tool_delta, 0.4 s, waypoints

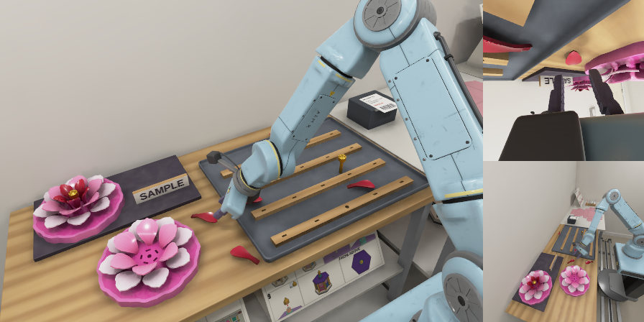R -87 561 607, -63 75 19, -23 6 -97, 36. Base. Camera 615, -5 59 81, 100 8 0

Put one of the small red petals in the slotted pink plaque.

R500503547496500505500 B500500500
